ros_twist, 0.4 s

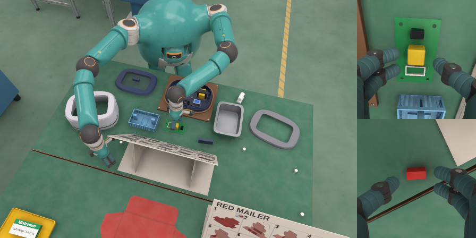R 641 -450 44, 0 0 -100, 86 51 0, 42, tips 0 -30 146, 12 29 147, -12 29 147. L 540 -100 45, -1 0 -100, 86 -50 -1, 40, tips 0 29 145, 12 -28 146, -12 -28 146. Base. Camera 1138 -245 1100, -50 13 -86, 25 97 0

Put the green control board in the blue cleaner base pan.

right_twist: {linear: {x: 0.000, y: 0.000, z: 0.002}, angular: {x: 0.00, y: 0.00, z: 0.00}}
right_gripper: {position: 0.042}
right_thumb: {thumb_x: 0.000, thumb_y: 0.000, thumb_z: 0.000}
right_index: {index_x: 0.000, index_y: 0.000, index_z: 0.000}
right_middle: {middle_x: 0.000, middle_y: 0.000, middle_z: 0.000}
left_twist: {linear: {x: 0.000, y: 0.000, z: -0.006}, angular: {x: 0.01, y: -0.01, z: 0.00}}
left_gripper: {position: 0.038}
left_thumb: {thumb_x: 0.000, thumb_y: -0.011, thumb_z: 0.001}
left_index: {index_x: 0.000, index_y: 0.008, index_z: 0.000}
left_middle: {middle_x: 0.000, middle_y: 0.008, middle_z: 0.000}
cmd_vel: {linear: {x: 0.000, y: 0.000}, angular: {z: 0.000}}
